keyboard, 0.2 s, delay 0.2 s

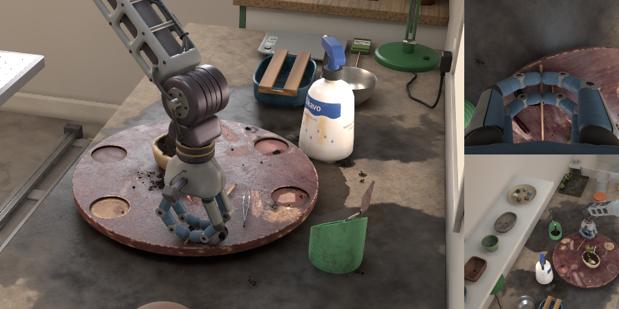R -43 749 1030, 0 100 0, -91 0 41, 0, tips 18 -8 130, 18 7 130, -18 7 131, -18 -8 131. Camera 786, 1 50 86, 100 -2 0

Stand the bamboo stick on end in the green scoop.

> r15 thumb 0 1 -1 index 0 -2 -1 middle 0 -1 0 ring 0 3 -2
